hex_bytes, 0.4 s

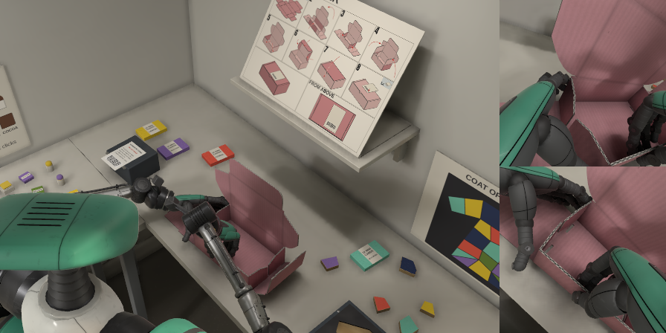R -86 1128 889, -13 98 -13, 58 19 79, 0, tips 17 42 124, 22 54 126, 5 53 124, -13 49 121, -28 51 110. L -97 1133 982, 58 47 -66, -75 1 -66, 96, tips 15 36 106, 21 -131 106, 4 -130 108, -12 -131 104, -31 -125 84. Base. Camera 1972, 0 68 74, 100 0 0

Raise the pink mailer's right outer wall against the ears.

800800800800800800FF480080080080080080080080080080080080080080080081080380C81A8017F2000800800800806816809800800800800800800800800800800800800
